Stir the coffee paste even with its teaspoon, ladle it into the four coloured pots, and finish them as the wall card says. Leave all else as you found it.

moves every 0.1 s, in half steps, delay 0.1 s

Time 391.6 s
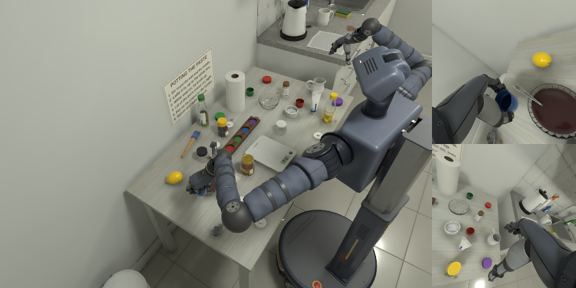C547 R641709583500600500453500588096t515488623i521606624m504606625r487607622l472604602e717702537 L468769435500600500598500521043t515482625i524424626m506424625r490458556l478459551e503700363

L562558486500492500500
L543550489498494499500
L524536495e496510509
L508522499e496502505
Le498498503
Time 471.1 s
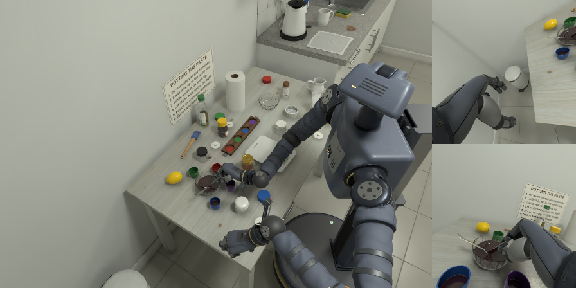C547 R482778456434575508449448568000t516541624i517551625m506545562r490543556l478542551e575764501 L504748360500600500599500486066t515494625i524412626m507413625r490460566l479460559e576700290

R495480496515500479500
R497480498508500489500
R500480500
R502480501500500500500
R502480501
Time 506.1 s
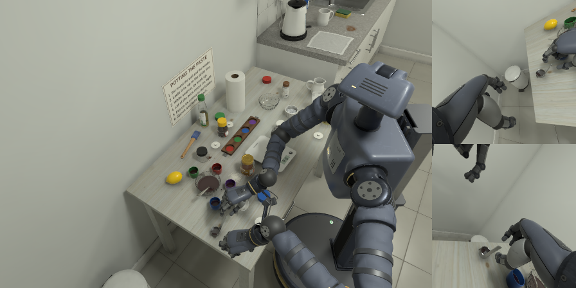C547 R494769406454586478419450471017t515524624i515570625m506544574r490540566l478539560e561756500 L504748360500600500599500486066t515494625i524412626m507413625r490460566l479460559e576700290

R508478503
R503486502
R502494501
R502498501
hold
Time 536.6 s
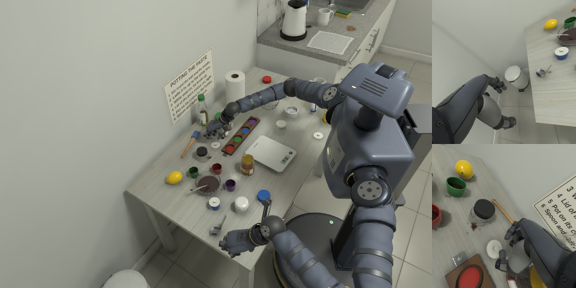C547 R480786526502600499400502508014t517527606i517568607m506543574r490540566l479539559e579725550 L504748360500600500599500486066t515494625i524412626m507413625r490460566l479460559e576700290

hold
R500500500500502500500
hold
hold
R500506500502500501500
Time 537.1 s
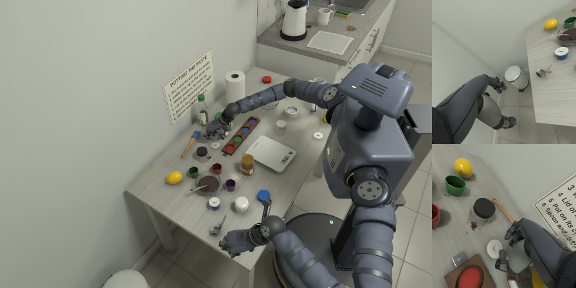C547 R480786526502600500400502509014t517527606i517568607m506543574r490540566l479539559e579726550 L504748360500600500599500486066t515494625i524412626m507413625r490460566l479460559e576700290

R500512500
R499520502
R498528503500500503500
R498534503
R499536502
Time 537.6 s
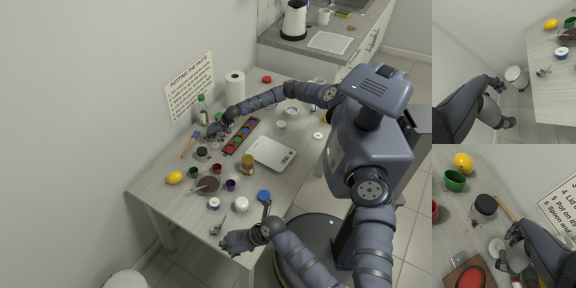C547 R479791527500600500400500509014t517527606i517568607m506543574r490540566l479539559e579727549 L504748360500600500599500486066t515494625i524412626m507413625r490460566l479460559e576700290

R502530501
R501522498
R500512500
R500508500
hold
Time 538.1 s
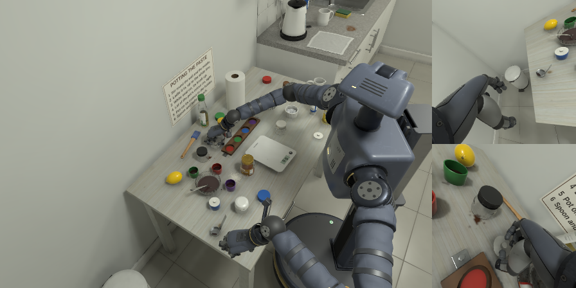C547 R479797527500600500400500509014t517527606i517568607m506543574r490540566l479539559e579730547 L504748360500600500599500486066t515494625i524412626m507413625r490460566l479460559e576700290

Ri500500501
Rt500504500i500497501
Rt500505500i500496501
Ri500496501
Ri500496500
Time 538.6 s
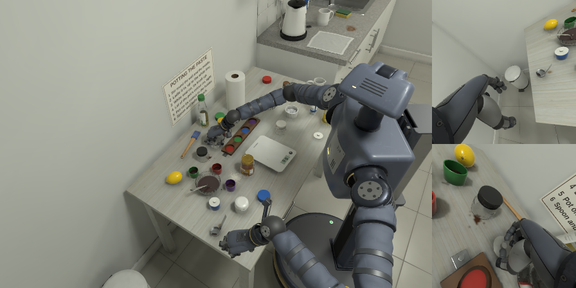C547 R479797527500600500400500509009t517530606i518564607m506543574r490540566l479539559e579730547 L504748360500600500599500486066t515494625i524412626m507413625r490460566l479460559e576700290

Rt500499500i500496500
Rt500496500i500496500
Ri500496501
Ri500496501
Ri500496501
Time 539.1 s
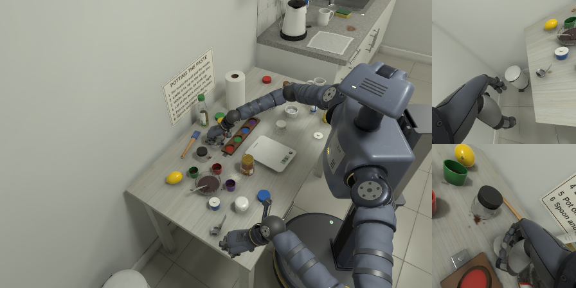C547 R479797527500600500400500509008t517528606i518558607m506543574r490540566l479539559e579730547 L504748360500600500599500486066t515494625i524412626m507413625r490460566l479460559e576700290

Ri500496500
Ri500496500
Ri500496500
Rt500502500i500499500
Rt500505499i500499499m500500497r500500498l500500498
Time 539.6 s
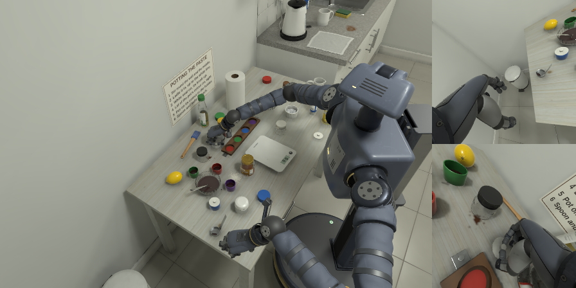C547 R479797527500600500400500509006t517527606i519553607m506543574r490540566l479539559e579730547 L504748360500600500599500486066t515494625i524412626m507413625r490460566l479460559e576700290

Rr500500497
R502498501t501504499i501497499m500500497l501500497
R500490500m500500497r500500497
R498474499t500502499m500500497r500500497l501501498
R498458496m500500497r500500497l500500498
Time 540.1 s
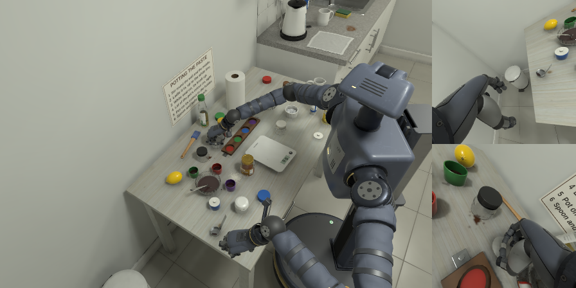C547 R479796527500600500400500509003t518531607i519555608m506543570r491540562l479540556e579730547 L504748360500600500599500486066t515494625i524412626m507413625r490460566l479460559e576700290

R493446485500502500500
R484442471500506500500m500500497r499501498l500500498
R472438453500510500500
R467438439500512500500
R463440431500514500500t500501499i500495497m500501499r500501499l500501499
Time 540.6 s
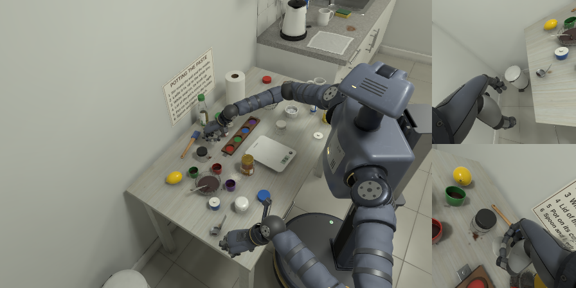C547 R475781519500600500401500514003t518531607i519555608m506543566r490541559l479540553e575728547 L504748360500600500599500486066t515494625i524412626m507413625r490460566l479460559e576700290

R460444429500514500500e438500460
R456454424500516500500
R457466420500518500500
R455482416501518498500
R452494413500518500500
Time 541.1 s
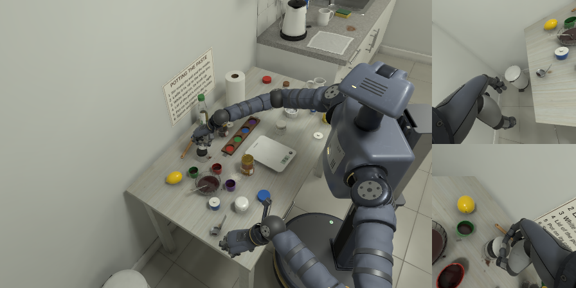C547 R464769499500600500404500529004t518531607i519555608m506544565r490541558l478541553e559729535 L504748360500600500599500486066t515494625i524412626m507413625r490460566l479460559e576700290

R455502416500516500500
R459508424502514501500
R469514443502512501500
R478520462500508500500
R490520483500504500500
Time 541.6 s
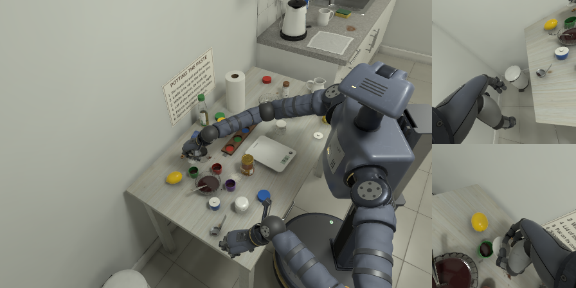C547 R454771480500600501409500541004t518531607i519555608m506544565r490541558l478541553e545731515 L504748360500600500599500486066t515494625i524412626m507413625r490460566l479460559e576700290

R496516495
hold
hold
hold
R500506500
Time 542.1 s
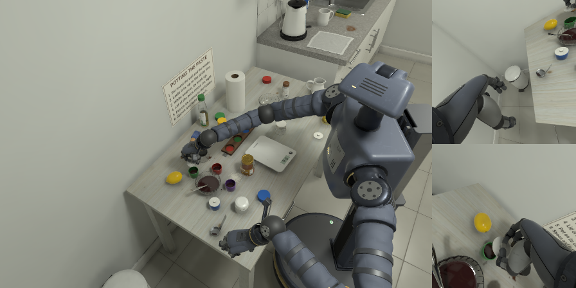C547 R453774479500600501409500542004t518531607i519555608m506544565r490541558l478541553e543732512 L504748360500600500599500486066t515494625i524412626m507413625r490460566l479460559e576700290

R502514501e500500503
R500526503499502502500e503504502
R498534506
R499544504
R500544503
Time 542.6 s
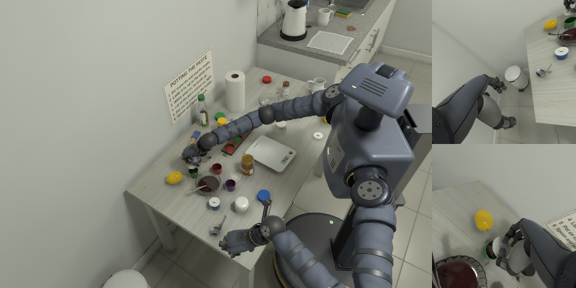C547 R452780480500600500410500543004t518531607i519555608m506544565r490541558l478541553e544733512 L504748360500600500599500486066t515494625i524412626m507413625r490460566l479460559e576700290

R500538503
R502532501
R500524500
R500518500
R500514500
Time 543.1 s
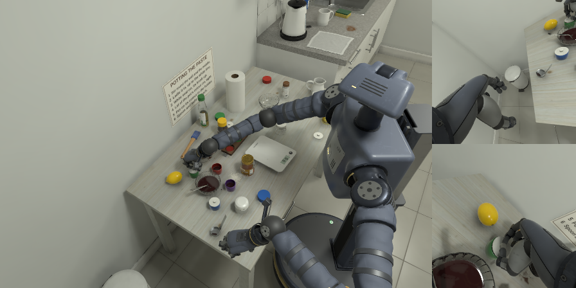C547 R452788480500600500410500543004t518531607i519555608m506544565r490541558l478541553e545736510 L504748360500600500599500486066t515494625i524412626m507413625r490460566l479460559e576700290

R502514501
R502514501
hold
R502510501
hold
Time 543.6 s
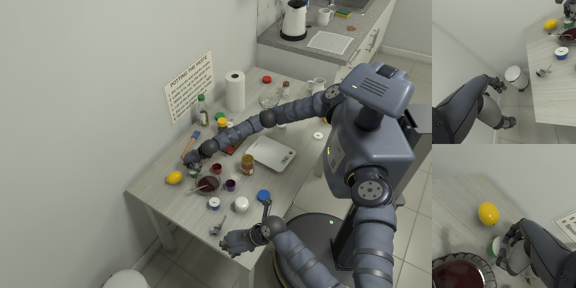C547 R452790480499600500410499543004t518531606i519555607m506544565r490541558l478541553e546737510 L504748360500600500599500486066t515494625i524412626m507413625r490460566l479460559e576700290

hold
R502506501t499501499r500501499
R502502501i501496498
Rt499500500i500499500r499500500
Rt500499500i500501500r500499501
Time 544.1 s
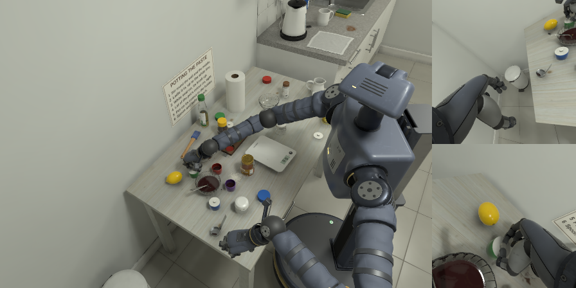C547 R452790480499600500410499543004t517530606i519555607m506544565r490542557l478541552e546737510 L504748360500600500599500486066t515494625i524412626m507413625r490460566l479460559e576700290

Rt500498500i499502500
Rt500496501i499504500
Rt500496500i500505500
Rt500492501i499512500m500499503r500500502l500498502
Rt499492501i498512500m500500506r500498503l501498503
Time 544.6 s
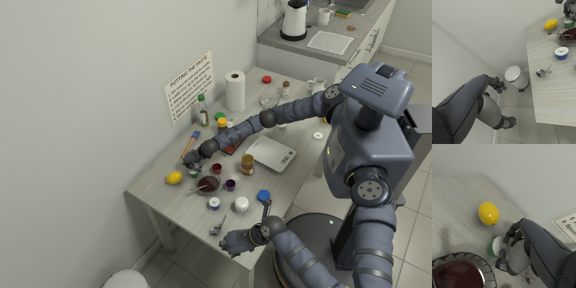C547 R452790480500600500410500543011t517527606i518560607m506544565r490541558l478541553e546737510 L504748360500600500599500486066t515494625i524412626m507413625r490460566l479460559e576700290

R500500500t499494500i498510500m500499507r500499506l501498503
Rt500502500i499503500m500500506r500500506l500500505
Rt500502500i500497500l500500504
Rt500505499i501494499m500500498r500501499l500501500
Rr500500497l501501497
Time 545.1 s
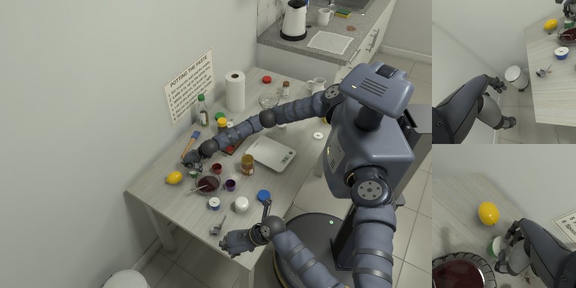C547 R452790480500600500410500543018t517523606i517569607m506543573r490540566l478539559e546737510 L504748360500600500599500486066t515494625i524412626m507413625r490460566l479460559e576700290

R500494500i500497499m500500497r500500497
R500484500t500502500i500498500m500500497r500500497l501501498
R502468504t501500501i500502502m500500504r500500503l500499504
R505452506r500499503l500500502
R508432513500498497500r500500502l500500502
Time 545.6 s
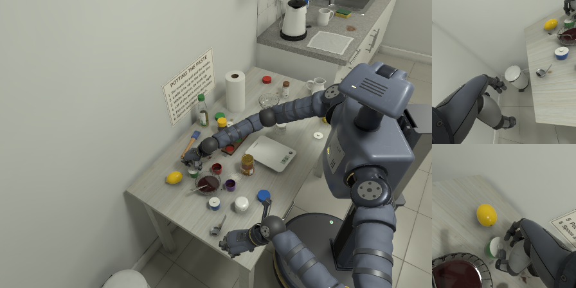C547 R453785481500600500410500543013t517527606i518566607m506543572r490540564l479539558e546736511 L504748360500600500599500486066t515494625i524412626m507413625r490460566l479460559e576700290

R512420524r500500501l500500501e499468539
R522422541
R531430557500496500500
R539450570
R545472582500494500500
